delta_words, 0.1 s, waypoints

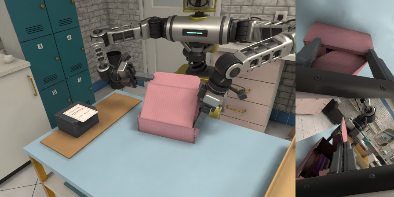R -9 358 770, 92 0 -39, -18 -88 -44, 2. L 161 456 636, -31 94 13, -39 0 -92, 90. Base. Camera 534, -3 50 86, 100 6 0

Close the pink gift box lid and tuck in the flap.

R down 6 tipnear 11 tipleft 5 close 2 L right 2 down 15 tipright 1 B501500500
